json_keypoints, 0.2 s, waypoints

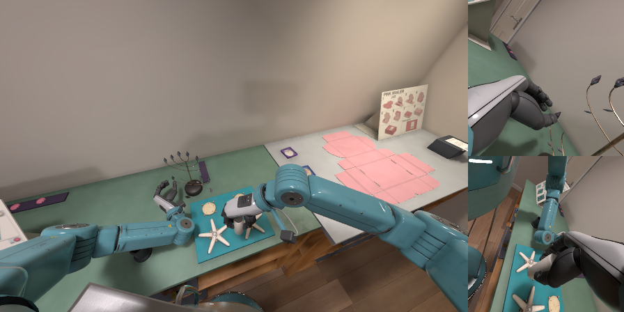R 318 35 185, -2 0 -100, 1 100 0, 21, tips 15 27 124, 21 64 126, 4 62 125. L 481 361 84, 99 16 -7, 16 -99 0, 18, tips 15 -31 125, 21 -63 126, 4 -63 125. Base. Head 10 44. Camera 129 14 647, 71 13 -70, 18 -98 0
{"right": {"points": [320.7, 35.5, 304.8, 318.2, 14.8, 184.9, 318.5, 55.3, 184.8], "thumb": [15.4, 27.5, 124.5], "index": [21.4, 63.7, 125.9], "middle": [4.2, 62.4, 124.6]}, "left": {"points": [362.7, 342.4, 92.4, 483.9, 342.6, 84.4, 478.0, 379.9, 84.4], "thumb": [14.8, -30.5, 124.7], "index": [20.9, -63.2, 125.7], "middle": [4.0, -63.3, 125.3]}, "base": [0.0, 0.0, 0.000], "head": [0.176, 0.769]}

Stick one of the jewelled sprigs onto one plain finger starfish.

{"right": {"points": [321.2, 36.7, 304.9, 318.2, 22.7, 185.0, 318.4, 49.2, 184.8], "thumb": [16.6, 36.4, 122.7], "index": [20.4, 57.3, 123.9], "middle": [3.8, 61.1, 123.7]}, "left": {"points": [379.6, 344.7, 91.4, 500.8, 344.8, 83.4, 494.9, 382.0, 83.3], "thumb": [14.8, -30.3, 124.8], "index": [20.9, -63.5, 125.9]}, "base": [0.5, -0.3, 0.001], "head": [0.185, 0.769]}
